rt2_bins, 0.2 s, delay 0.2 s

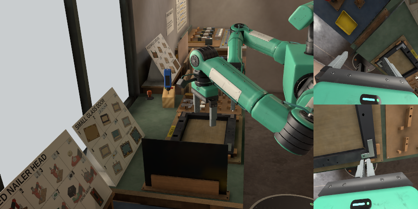R 381 -152 83, 0 -2 -100, 0 -100 2, 8. L 463 422 307, -1 0 -100, 56 -83 0, 110. Base. Camera 341 1461 821, 25 -88 -41, -97 -25 -6

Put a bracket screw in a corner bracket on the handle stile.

0 128 129 124 128 128 128 255 128 128 128 128 128 128 0 128 128 128
